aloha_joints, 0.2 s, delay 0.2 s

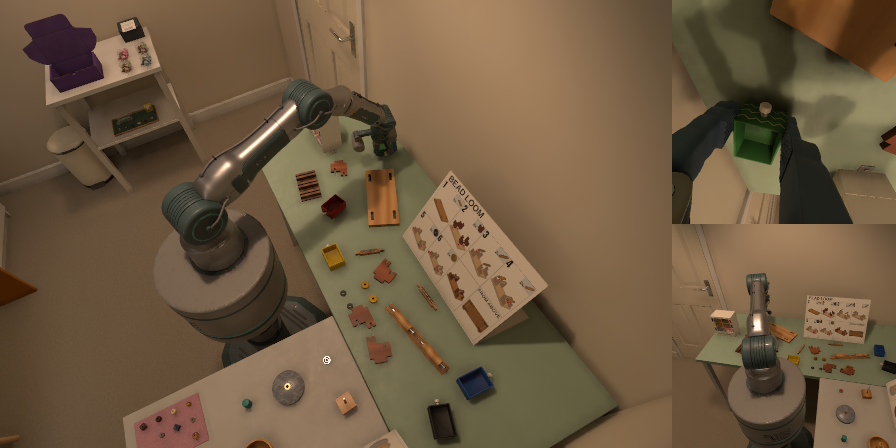R joints 9 71 65 29 36 -79, 770 -46 26, 23 25 -94, -74 68 0, 55. Torso joints 264. Base. Camera -147 -691 1164, 39 41 -82, 61 -78 -10
[0.156, 1.241, 1.129, 0.502, 0.625, -1.372, 0.62, 0.264, 0.000, 0.000, 0.000]

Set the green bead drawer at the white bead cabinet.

[0.156, 1.123, 1.186, 0.464, 0.681, -1.324, 0.51, 0.264, 0.000, 0.000, 0.000]
